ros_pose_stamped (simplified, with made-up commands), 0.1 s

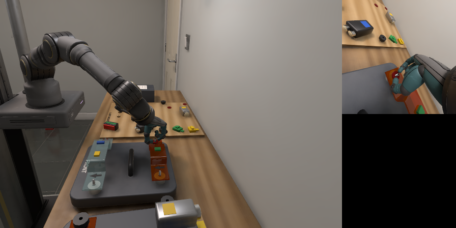R 525 -320 58, 0 0 -100, 86 50 0, 10, tips 14 23 91, 15 53 92, 5 37 55. Base. Camera 478 -911 424, 14 90 -40, 99 -14 5
pose: {position: {x: 0.5252, y: -0.3198, z: 0.0576}, orientation: {x: -0.498, y: -0.867, z: 0.001, w: 0.000}}
gripper: {position: 0.0098}
thumb: {thumb_x: 0.0144, thumb_y: 0.0225, thumb_z: 0.0909}
index: {index_x: 0.0148, index_y: 0.0532, index_z: 0.0919}
middle: {middle_x: 0.0054, middle_y: 0.0367, middle_z: 0.0551}
base: {forward: 0.0000, left: 0.0000, turn_left: 0.000}

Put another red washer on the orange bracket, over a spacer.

pose: {position: {x: 0.5295, y: -0.3038, z: 0.0834}, orientation: {x: -0.510, y: -0.860, z: 0.001, w: 0.000}}
gripper: {position: 0.0195}
thumb: {thumb_x: 0.0134, thumb_y: 0.0160, thumb_z: 0.0915}
index: {index_x: 0.0138, index_y: 0.0612, index_z: 0.0919}
middle: {middle_x: 0.0054, middle_y: 0.0366, middle_z: 0.0591}
base: {forward: 0.0001, left: -0.0001, turn_left: 0.000}
